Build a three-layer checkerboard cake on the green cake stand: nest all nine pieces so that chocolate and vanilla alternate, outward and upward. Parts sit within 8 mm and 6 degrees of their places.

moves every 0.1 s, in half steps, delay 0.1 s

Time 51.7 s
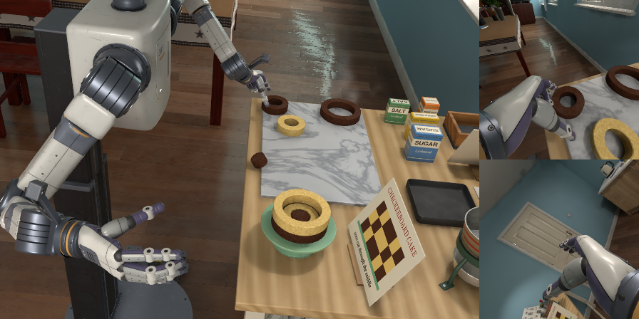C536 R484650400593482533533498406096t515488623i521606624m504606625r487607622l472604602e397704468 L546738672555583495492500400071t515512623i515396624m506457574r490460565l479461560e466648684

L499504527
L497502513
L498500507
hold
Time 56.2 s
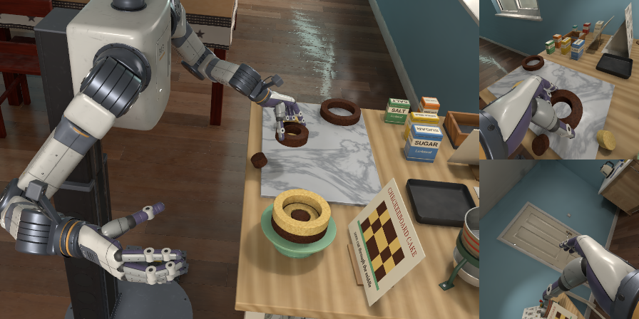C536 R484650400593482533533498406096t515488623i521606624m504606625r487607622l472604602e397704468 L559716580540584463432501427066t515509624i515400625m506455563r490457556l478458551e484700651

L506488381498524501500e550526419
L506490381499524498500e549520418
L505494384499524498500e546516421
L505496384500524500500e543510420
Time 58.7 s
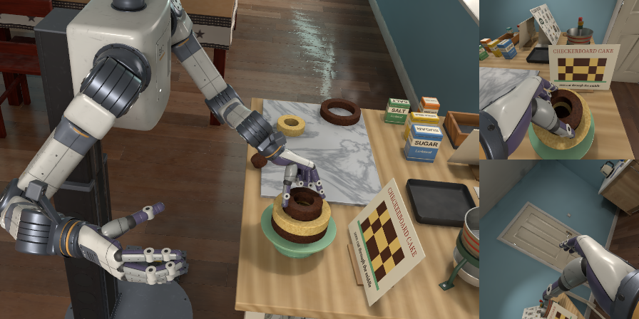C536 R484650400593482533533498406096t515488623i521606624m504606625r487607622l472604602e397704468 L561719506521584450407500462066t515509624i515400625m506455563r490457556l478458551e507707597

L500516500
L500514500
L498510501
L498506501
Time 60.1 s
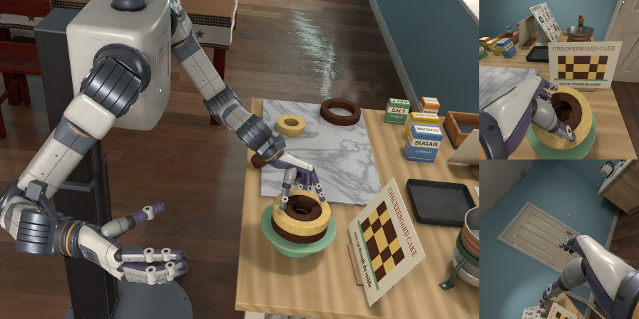C536 R484650400593482533533498406096t515488623i521606624m504606625r487607622l472604602e397704468 L560720507521584450407500462072t515513623i515398625m506455563r490457556l478458551e506708598

L500448544510496497500t500484501e521484513
L500464572517492496500t500488500i500506499r500500503e512490534
L498492595521490493500t500496500i500506499e503496554
L499516605523488494500i500498499e494500568
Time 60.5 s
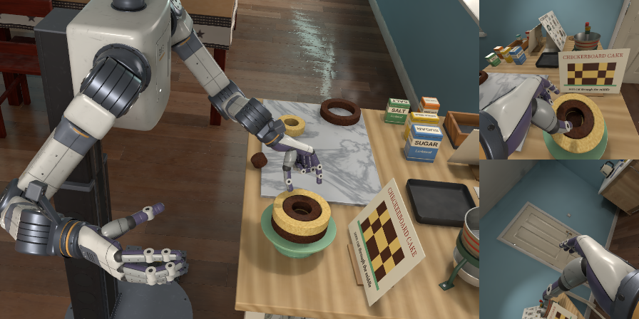C536 R484650400593482533533498406096t515488623i521606624m504606625r487607622l472604602e397704468 L561712517525587458409505459046t515494624i515411626m506456574r490460566l479461560e509705601

L499530602523488494500t500494500i500503500m500500499r500500499l500500499e488502570
L498548592523488494500t500497500i500503500m500500501r500501500l500499500e480502566
L499564584522488492500m499500500r500500499e474504560
L499578568522488492500m500500501r500500501e473508546
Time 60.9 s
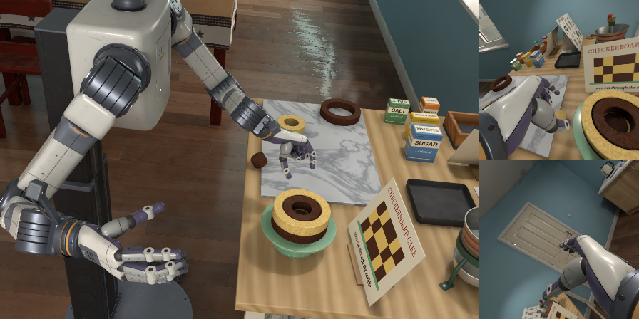C536 R484649400593482533533498406096t515488623i521606624m504606625r487607622l472604602e397704468 L560720538532591474413517453040t515490625i515415626m506456574r490460566l478461559e507706615

L499582555521490493500t500497500i500502500m500500499r500499500e475510529
L499568537515492496500t500501500i499500500m501500500l500501500e480508517
L501544520509496498500t500497500i500504500m500500499
L499524508504498499500t500501500i500500499m500500501
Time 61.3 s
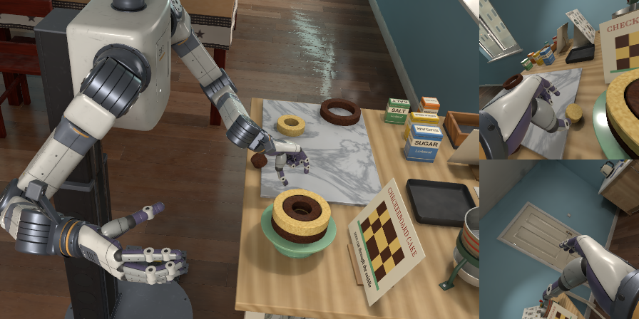C536 R484649400593482533533498406096t515488623i521606624m504606625r487607622l472604602e397704468 L561734549537592487417526450038t515489625i515416626m507456574r490459566l478461560e502707622

L500512503i500499500
Li500498500
hold
L500500500
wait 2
L509506492
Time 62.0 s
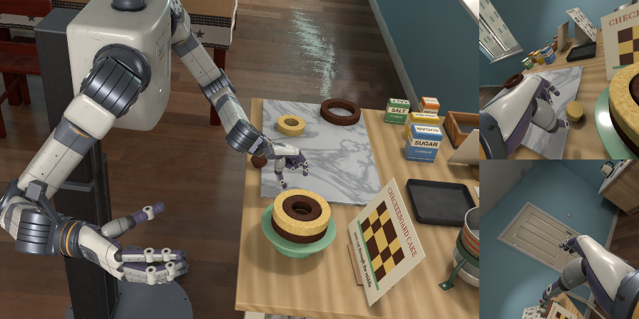C536 R484650400593482533533498406096t515488623i521606624m504606625r487607622l472604602e397704468 L560737549537592489418527450039t515490625i515416625m506456575r490459566l478461560e501708623

L518514485
L525524477
L525532474
L520540483
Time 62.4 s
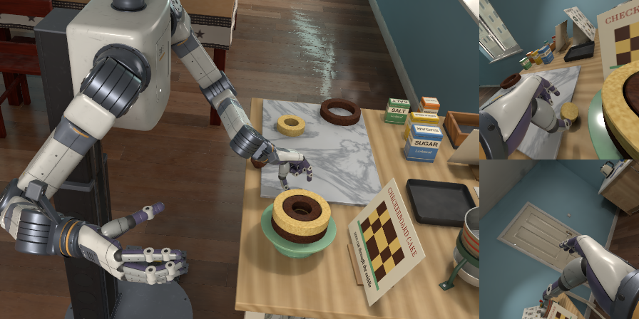C536 R484650400593482533533498406096t515488623i521606624m504606625r487607622l472604602e397704468 L564740546537592489418527450039t515490625i515416625m506456575r490459566l478461560e501708620

L513544497t500495500i500505500
L505536506e495500504
L502522506i500505500
L502510506t500496500i500505500
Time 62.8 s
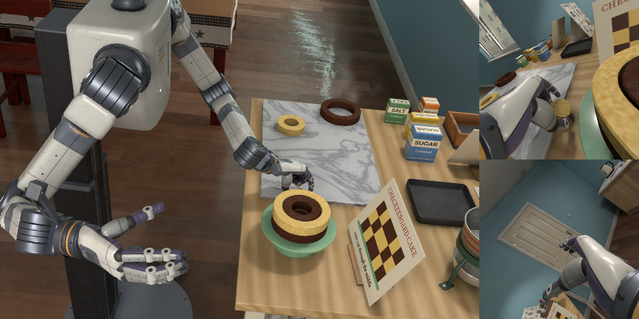C536 R484649400593482533533498406096t515488623i521606624m504606625r487607622l472604602e397704468 L567748545537592489418527450033t515486625i515420625m506456575r490459566l478461560e501709617

Li500505500
Lt500496500i500505500
Lt500499500i500501500
Lt500495499i500505499m500500499r500500499l501499499
Lt501491498i501510498m500500497r500500497l501500497
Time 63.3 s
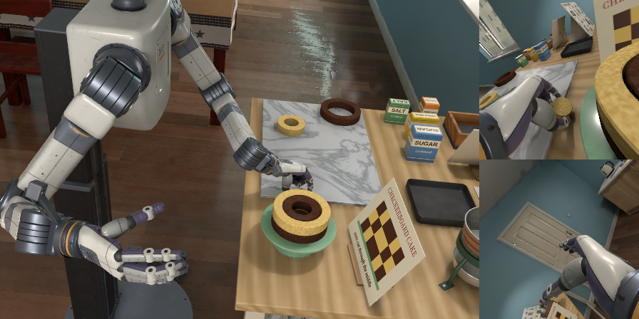C536 R484650400593482533533498406096t515488623i521606624m504606625r487607622l472604602e397704468 L567749546537592489418527450029t515484625i515424626m506456575r490459566l478461560e501709618

Lt500489498i501512498l501499497
Li501510498m500500497r500500497
Lt500488498i501511498m500500497r500500497l501500498
L500492500m500500497l500500498
L500480500m500500497r500500497l500500498
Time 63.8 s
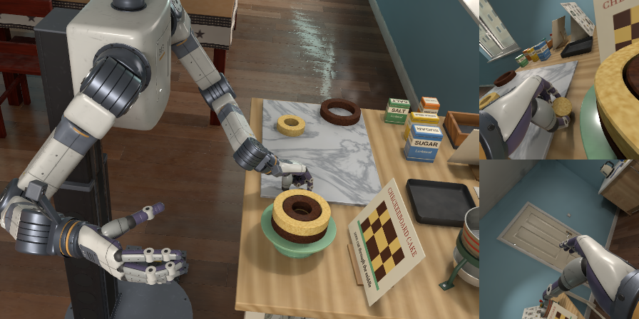C536 R484650400593482533533498406096t515488623i521606624m504606625r487607622l472604602e397704468 L567749546537592489418527450028t515483624i515426625m506456571r490459562l479460556e501709618

L500458500496502501500
L499436498491504502500m500500497r500499497l500499498
L498416494484506503500e517484520
L497402487477510504500t501488499m500500497r500499498l500499498e521480522
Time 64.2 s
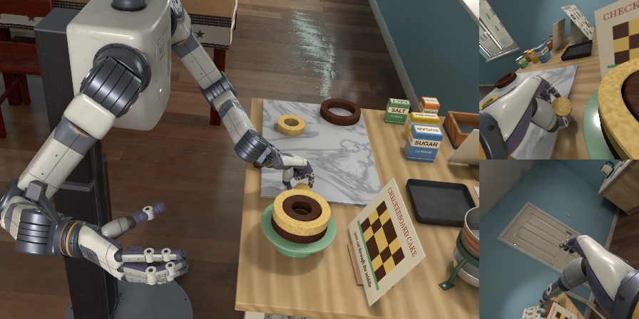C536 R484650400593482533533498406096t515488623i521606624m504606625r487607622l472604602e397704468 L567741545536592486417525451027t515483624i515426625m506456567r490459559l479460554e502708619

L494396474474512503500e520482512
L490400459473512505500m500499498r499499498l500499498e521488493
L486416439473512505500
L481436417473514505500
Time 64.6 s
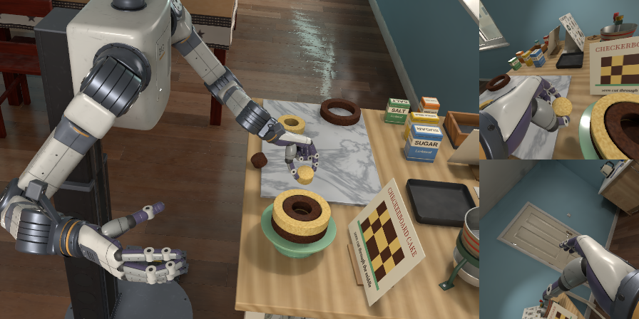C536 R484649400593482533533498406096t515488623i521606624m504606625r487607622l472604602e397704468 L565721540533589468413515453028t515483624i515426625m506456564r490458557l478459552e506704621

L475466404473514505500
L474494400473514505500e495514447
L480514416477510504500e491514461
L487520443484506503500
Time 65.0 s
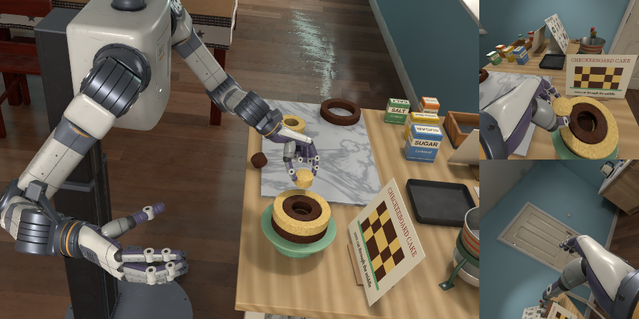C536 R484650400593482533533498406096t515488623i521606624m504606625r487607622l472604602e397704468 L561712521526582449408504460028t515483624i515426625m506455564r490458556l478458551e507706611

L491518471490504500500
L495512488
L498506494
hold
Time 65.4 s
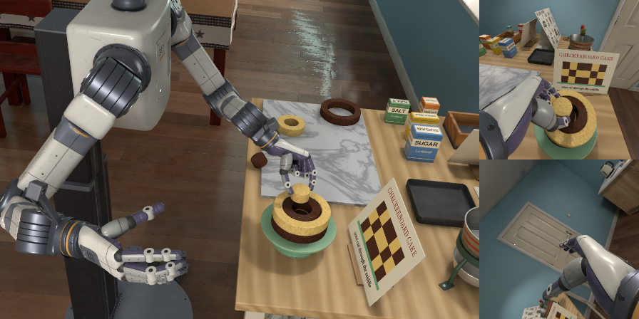C536 R484650400593482533533498406096t515488623i521606624m504606625r487607622l472604602e397704468 L558715513523578441407500463028t515483624i515426625m506455564r490458556l478458551e505708608

hold
hold
hold
L504502489
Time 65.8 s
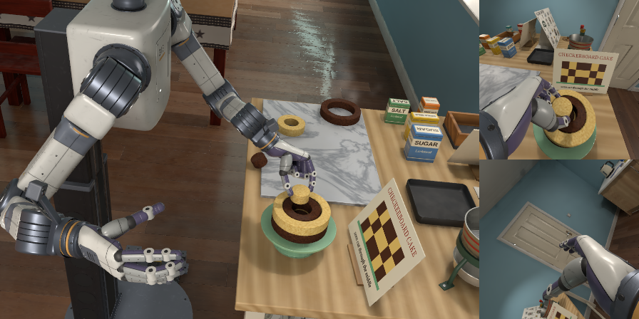C536 R484650400593482533533498406096t515488623i521606624m504606625r487607622l472604602e397704468 L558716512523578441407500463028t515483624i515426625m506455564r490458556l478458551e505708607

L508504478
L508506475
L507508481
L504508489
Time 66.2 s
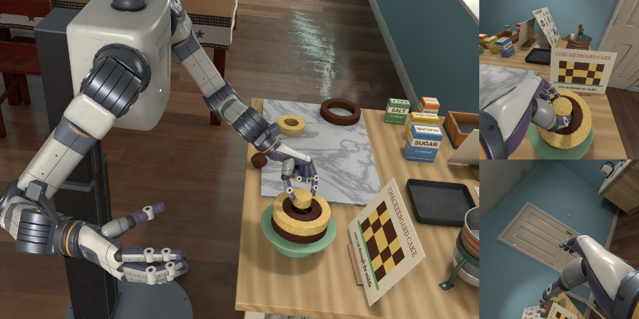C536 R484650400593482533533498406096t515488623i521606624m504606625r487607622l472604602e397704468 L560717509523578441407500463028t515483624i515426625m506455564r490458556l478458551e505708604

L502508496
L500512500
L500514500
L500516500
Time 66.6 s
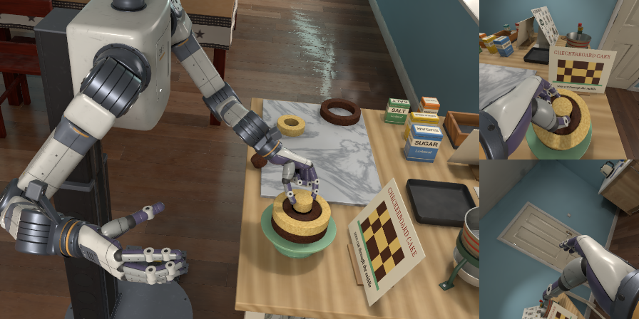C536 R484650400593482533533498406096t515488623i521606624m504606625r487607622l472604602e397704468 L560719508523577441407500463028t515483624i515426625m506455564r490458556l478458551e505708603

L500516500
L500514500e501498504
L500510500
hold
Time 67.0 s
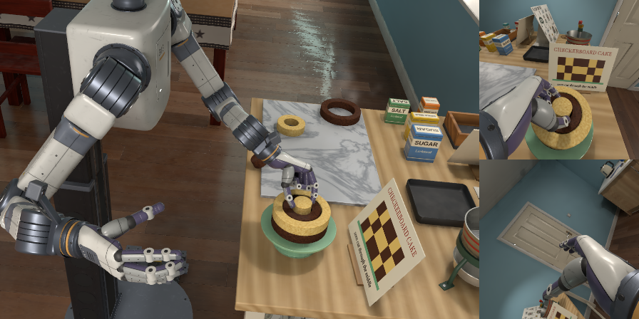C536 R484650400593482533533498406096t515488623i521606624m504606625r487607622l472604602e397704468 L560722507523578441407500463028t515483624i515426625m506455564r490458556l478458551e504709603

L500502500
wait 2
L500502500t500494499i500506499
Lt500499500i500501500
Lt500502500i500498500
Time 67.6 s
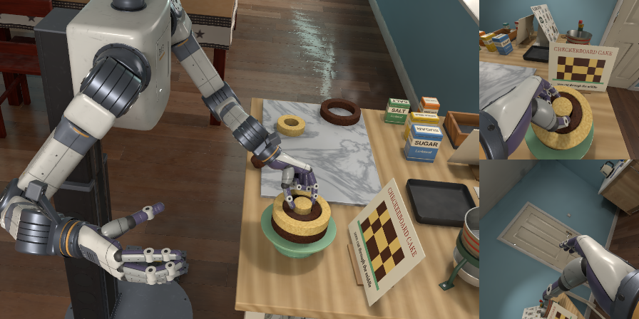C536 R484650400593482533533498406096t515488623i521606624m504606625r487607622l472604602e397704468 L560722508523578441407500463028t515483624i515425625m506455564r490458556l478458551e504709604

L500496500t500504500i500496500
L498484501t500507500i500492500m500501503r500501502l500501501
L501468504500498500500t500494500i500504500m500501511r500502510l501503509
L508454525503494500500t500494500i500505500
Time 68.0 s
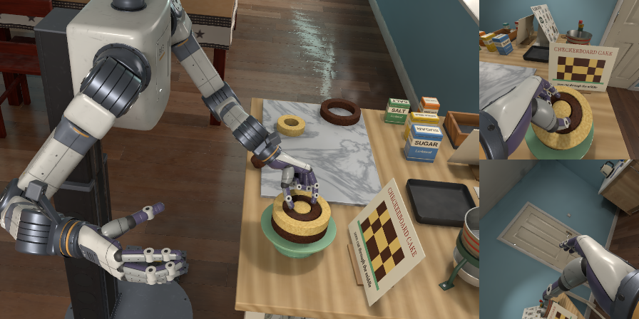C536 R484650400593482533533498406096t515488623i521606624m504606625r487607622l472604602e397704468 L560721508523577441407500463035t515487625i514421625m506456564r490458556l478459551e504709604

L515450550503490500500i500505500
L522462580503486500500t500495500i500504500e511490545
L528480599503484500500i501504500m500500499e504490561
L532494608504480499500i500503500m499500500e495492569
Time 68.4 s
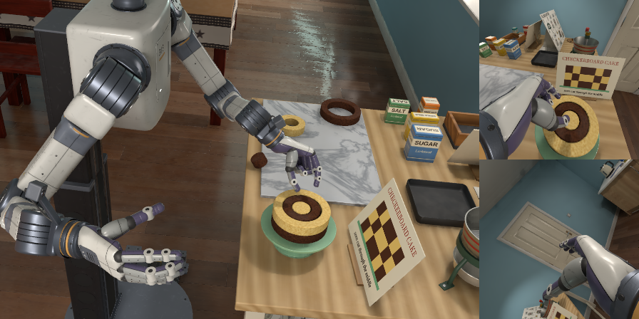C536 R484650400593482533533498406096t515488623i521606624m504606625r487607622l472604602e397704468 L563713517527578444410500457026t515481625i515425625m506456574r490460566l479461560e506707607

L531504607504480499500t500497499i500504499e486494568
L531510607504480499500t500499500i500501500m500500501e482492569
L531512607506480501500i500499500e481490568
L531516607506480501500t500501500e478488565
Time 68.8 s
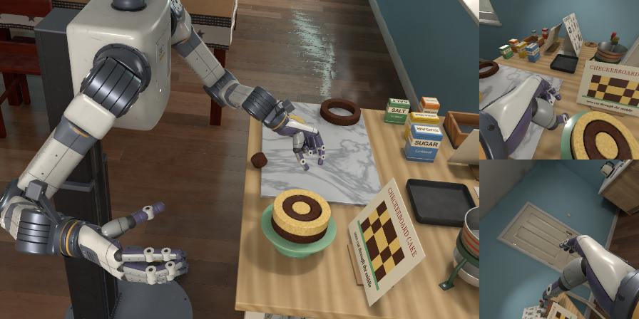C536 R484650400593482533533498406096t515488623i521606624m504606625r487607622l472604602e397704468 L569713539534580450416502446019t515477624i515429625m506457574r490460566l479461560e504706622

L530518608504480499500e478488565
L530520608504480499500e476486562
L530520605504480499500i500501500e476484556
L531522604506478501500e477482553
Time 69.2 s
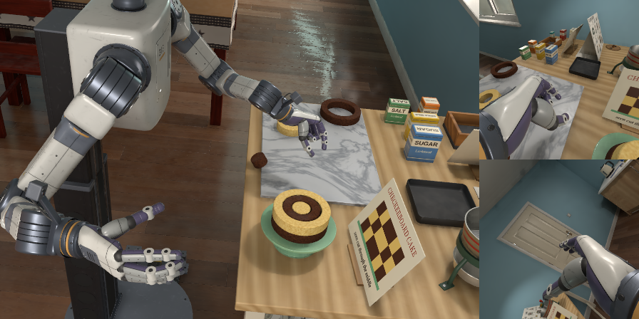C536 R484650400593482533533498406096t515488623i521606624m504606625r487607622l472604602e397704468 L575716561541581458424504435021t515478624i515428625m506457574r490460566l479461560e499703635

L531524604504480499500e477482550
L531524607504480499500e477482548
L531524607504480499500e479482543
L530524605504480499500e482480538
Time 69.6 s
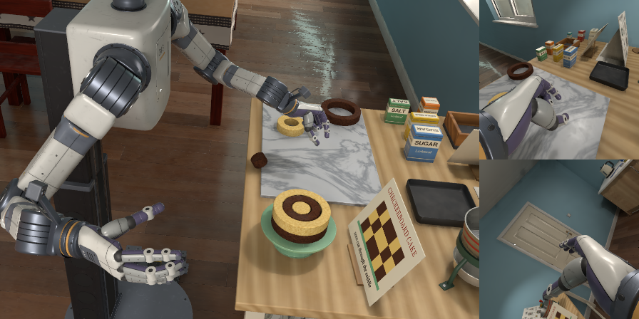C536 R484650400593482533533498406096t515488623i521606624m504606625r487607622l472604602e397704468 L582721582546582467434506425021t515478624i515428625m506457574r490460566l479461560e495699645

L530524602504480499500e484480534
L531524607506478501500e486482530
L530524605506480501500e488484526
L530524605504480499500e489484522
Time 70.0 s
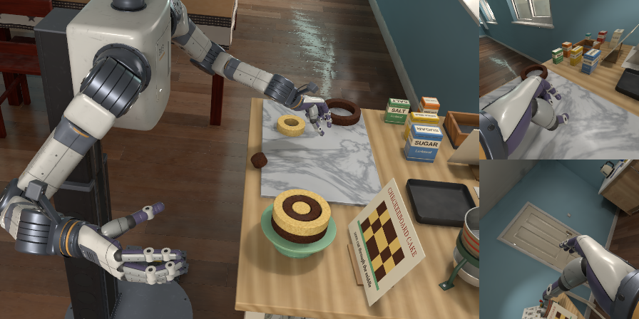C536 R484650400593482533533498406096t515488623i521606624m504606625r487607622l472604602e397704468 L588726604551583476446509416021t515478624i515428625m506457574r490460566l479461560e491695653

L531524604504480499500e494486518
L531524604504480499500e499488514
L531524604504480499500e500490510
L530522602504480499500e505490506
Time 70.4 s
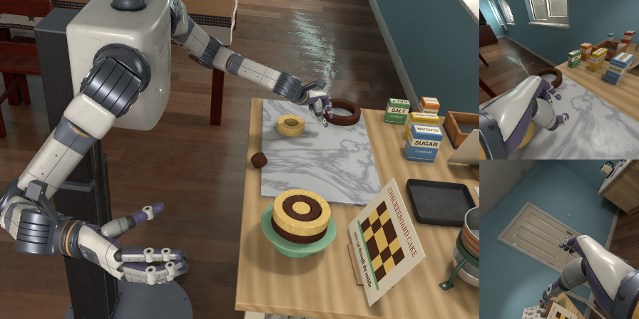C536 R484650400593482533533498406096t515488623i521606624m504606625r487607622l472604602e397704468 L595731626554583486458512410021t515478624i515428625m506457574r490460566l479461560e489692657

L531524604504480499500e508492501
L531524604504482499500e511492501
L529522598503484500500
L521516576503490500500
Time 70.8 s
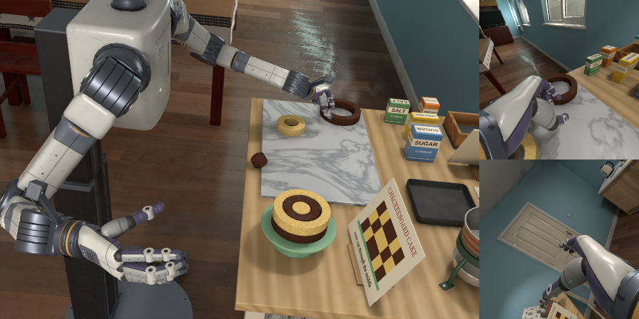C536 R484650400593482533533498406096t515488623i521606624m504606625r487607622l472604602e397704468 L601736647555583495470514406021t515478624i515428625m506457574r490460566l479461560e491691658

L514510548503494500500
L506506523
L503502510
hold
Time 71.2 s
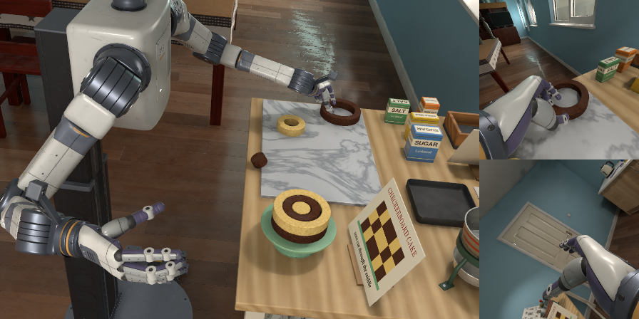C536 R484650400593482533533498406096t515488623i521606624m504606625r487607622l472604602e397704468 L604738659555584499475515404021t515478624i515428625m506457574r490460566l479461560e492690658

hold
hold
L510506497
L523510494
L534518490
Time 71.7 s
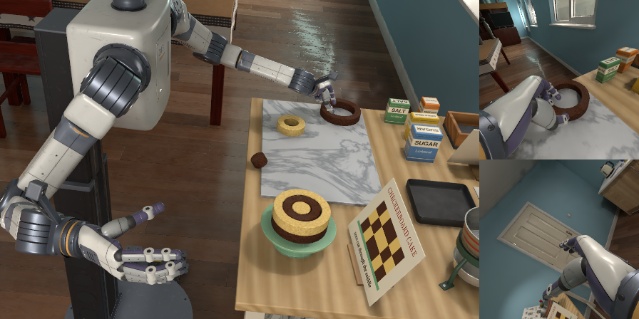C536 R484650400593482533533498406096t515488623i521606624m504606625r487607622l472604602e397704468 L605739659555583500475516404021t515478624i515428625m506457574r490460566l479461560e493690657

L538526489
L526538491
L512544495t500496500i500504500
L503536500
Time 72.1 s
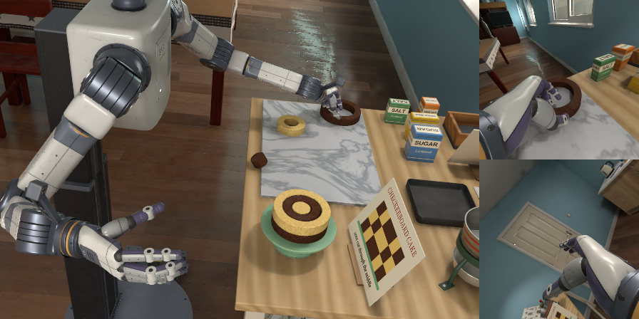C536 R484650400593482533533498406096t515488623i521606624m504606625r487607622l472604602e397704468 L612744658555584499475516404021t515478624i515428625m506457574r490460566l479461560e499693650

L500522500t500496500i500504500
L500510500t500496500i500504500
Li500504500
Lt500496500i500504500
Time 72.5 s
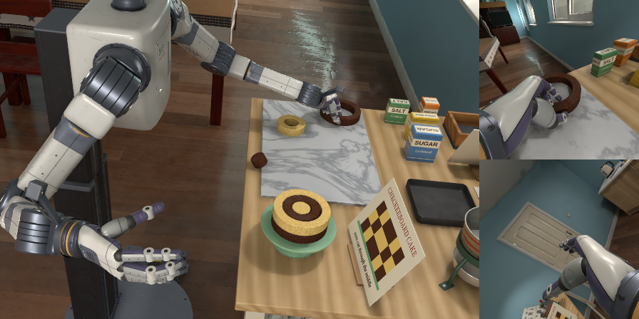C536 R484650400593482533533498406096t515488623i521606624m504606625r487607622l472604602e397704468 L612749657555583499475516404014t515474624i515433625m506457574r490460566l479461560e500694648

Lt500502500i500504500
Li500504500
Lt500499500i500501500
Lt500492498i500505498m500500499r500500499l500499499
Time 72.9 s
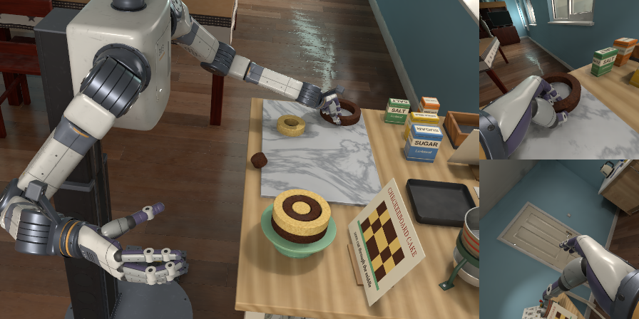C536 R484650400593482533533498406096t515488623i521606624m504606625r487607622l472604602e397704468 L612749658555583500475516404012t515474624i515437626m506457575r490460566l479461560e500694648

Lt501486497i502510497m500500497r500500497l501500497
Lt501485496i502513496
L500492500m500500497r500500497l501499497
L500478500i502513496m500500497r500500497l501500497e499488514
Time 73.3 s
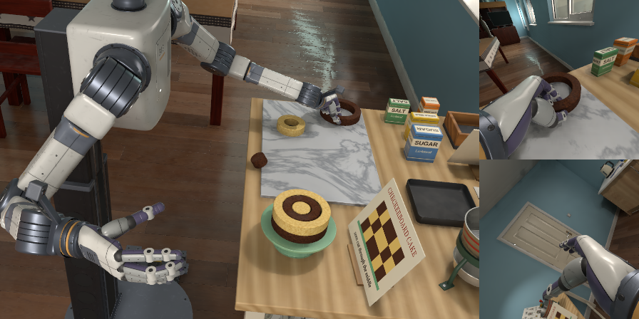C536 R484650400593482533533498406096t515488623i521606624m504606625r487607622l472604602e397704468 L612749657555584499475516404009t515471624i516438625m506456572r490460563l479461557e500694648

L495460491500502500500m500500497l500500498
L488444473500506500500m500500497r500499497l500500498
L476438449500510500500
L467440426502514499500i502514495m500500497r500499497l500499498
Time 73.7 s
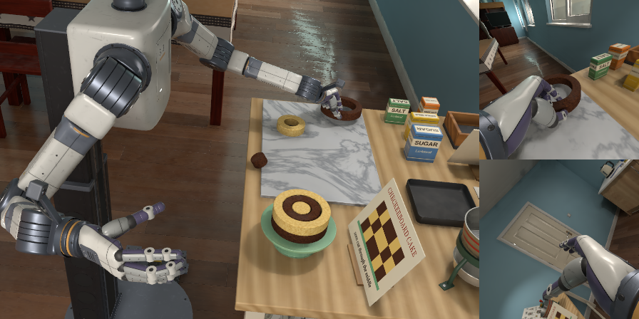C536 R484650400593482533533498406096t515488623i521606624m504606625r487607622l472604602e397704468 L611741654555584498473515405009t516470624i516437625m507456568r490459560l479461554e498692651

L462448410502516499500e477496519
L458460402500518500500m500500497r500499498l500499498e482498515
L457466398500520500500e485502507
L456472396500520500500m500499497r500499499l500499499e487508500
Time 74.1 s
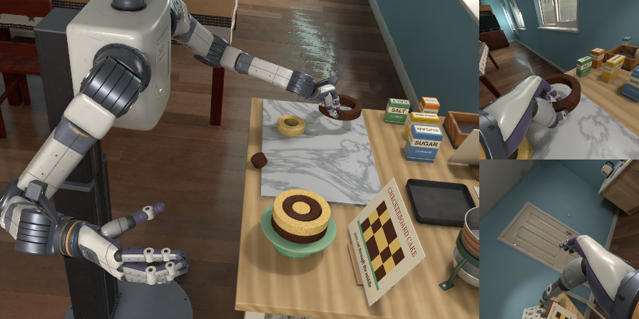C536 R484650400593482533533498406096t515488623i521606624m504606625r487607622l472604602e397704468 L603731636555583492463516409009t516470624i516437625m507456565r490458557l478459552e494691655

L456472396502520499500e492510494
L454474395502520499500e497514490
L456474396502518499500e500514484
L456476396500518500500e505516481
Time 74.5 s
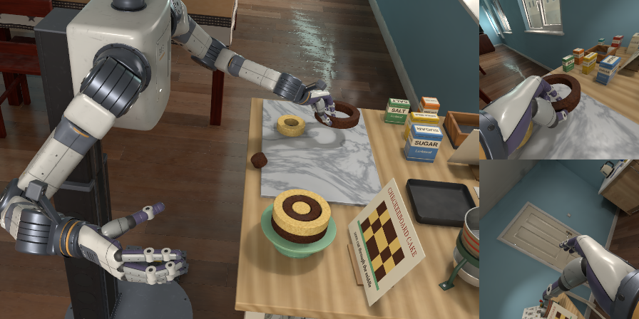C536 R484650400593482533533498406096t515488623i521606624m504606625r487607622l472604602e397704468 L594725615554583485451517415009t516470624i516438625m507455563r490458557l478459551e492693655

L457476398500518500500e506516476
L457476398500520500500e510520471
L457476398502520499500e512520467
L456476396502518499500e515522462
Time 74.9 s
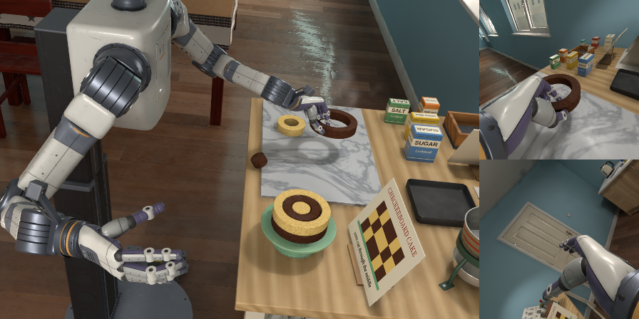C536 R484650400593482533533498406096t515488623i521606624m504606625r487607622l472604602e397704468 L585721594552583479440517422009t516470624i516438625m507455563r490458557l478459551e493697650

L456478396500518500500e516522456
L456480396500518500500e517524452
L456480396502520499500e518522449
L456480396500520497500e518522443
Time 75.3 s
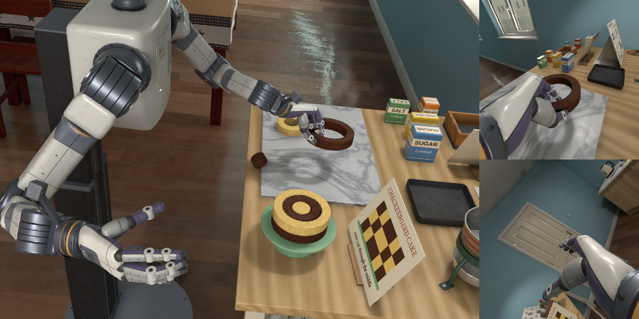C536 R484650400593482533533498406096t515488623i521606624m504606625r487607622l472604602e397704468 L576716572549583473431518430009t516470624i516438625m507455563r490458557l478459551e496701641

L456484396500518500500e517520439
L454486395500518500500e519520435
L454486395502520499500t499487497r500499499e516516432
L454490395502520499500e515516430
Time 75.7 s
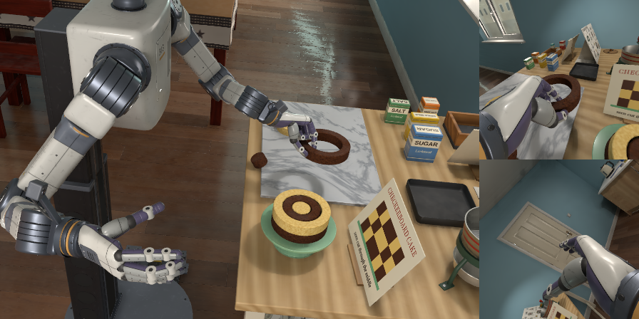C536 R484650400593482533533498406096t515488623i521606624m504606625r487607622l472604602e397704468 L567713551545583467422518440009t516470624i516438625m507455563r490458557l478459551e500706628

L454492395502520499500e513512427
L456496396500518500500e510510427
L454498395500518500500e507508427
L454502395499520498500e504508427
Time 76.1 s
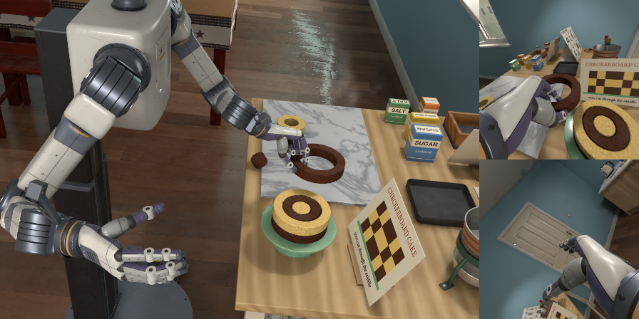C536 R484649400593482533533498406096t515488623i521606624m504606625r487607622l472604602e397704468 L557712529541583462415519451009t516470624i516437625m507455563r490457556l478459551e503708614

L456508396500518497500e501506429
L456516399502516499500e496504426
L461516413500512500500e493502435
L473516439500508500500
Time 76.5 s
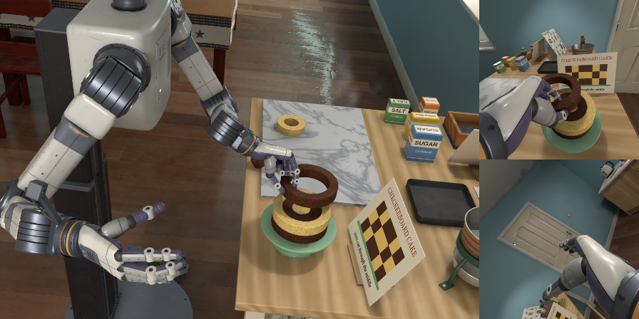C536 R484650400593482533533498406096t515488623i521606624m504606625r487607622l472604602e397704468 L548714509537583458410520461009t516470624i516437625m507455563r490457556l478459551e503710599

L483512464
L493506485
L498502494
hold
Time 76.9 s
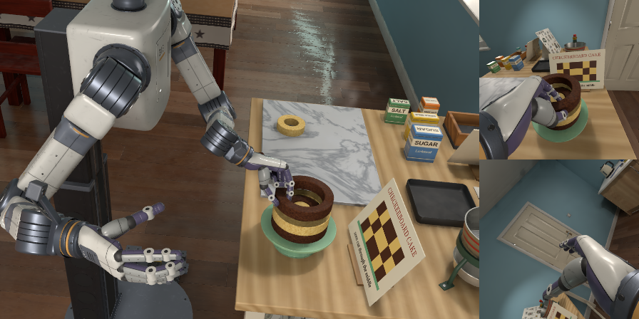C536 R484650400593482533533498406096t515488623i521606624m504606625r487607622l472604602e397704468 L546716502536583457409520463009t516470624i516437625m507455563r490457556l478459551e502710592

hold
hold
L499504498501500502500
L499508498
L499512498503500500500
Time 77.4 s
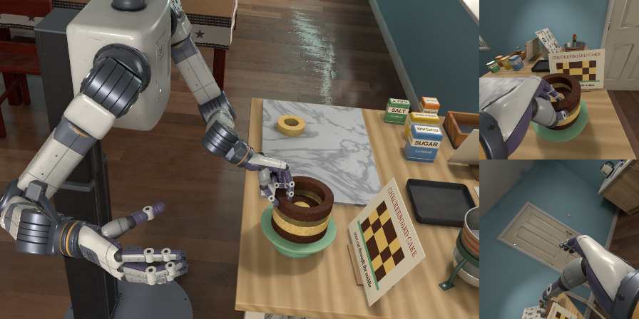C536 R484650400593482533533498406096t515488623i521606624m504606625r487607622l472604602e397704468 L546717501535583457409520463009t516470624i516437625m507455563r490457556l478459551e502710591

L500512500503500500500
L500510500
L500508500
L500506500
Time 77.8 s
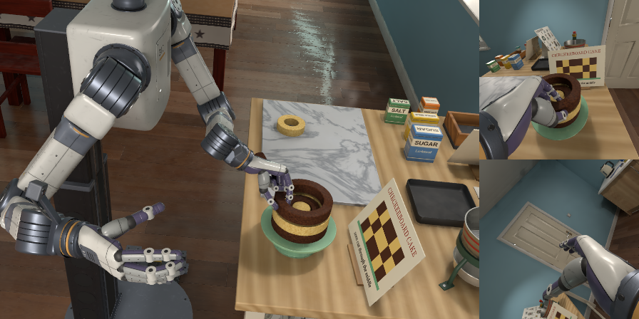C536 R484650400593482533533498406096t515488623i521606624m504606625r487607622l472604602e397704468 L545719501535584458409519464009t516470624i516437625m507455563r490457556l478459551e501710591

L500504500
hold
hold
hold
